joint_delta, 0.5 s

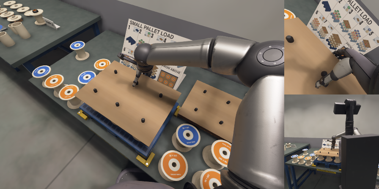R joints 119 16 57 94 -85 -59 104, 526 43 175, -17 29 -94, 87 -40 -28, 81, tips 13 -13 102, 18 92 103, 3 92 104, -11 92 101. Torso joints 712. Base. Camera 123 4 634, 57 4 -82, 7 -100 0

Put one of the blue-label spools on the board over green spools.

R528511530490535460468500t500500500i500500500m500500500r500501500 B500500500
